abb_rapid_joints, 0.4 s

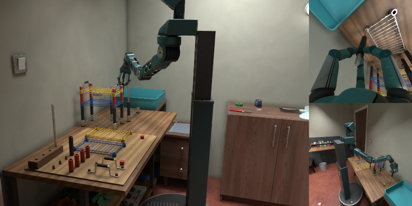R joints 56 57 61 -5 -70 -158, 458 -540 233, 22 -5 -97, -26 96 -11, 16, tips 0 -17 152, 14 8 151, -14 8 152. Torso joints 661. Base. Camera 17 1510 603, 9 -97 -24, -100 -9 2
MoveAbsJ [56.2,56.8,61.1,-5.1,-70.3,-158.2], vmax, fine, tool0;
g_MoveTo 16.3;
Set_thumb [0.0,-16.7,152.4];
Set_index [14.1,8.1,151.3];
Set_middle [-14.2,8.2,152.1];
Set_torso [661.4];
Set_base [0.0,0.0,0.0];

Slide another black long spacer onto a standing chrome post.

MoveAbsJ [61.0,43.0,74.3,7.5,-57.3,-157.0], vmax, fine, tool0;
g_MoveTo 2.2;
Set_thumb [0.0,-12.4,150.6];
Set_index [11.7,6.2,151.0];
Set_middle [-9.2,3.2,149.1];
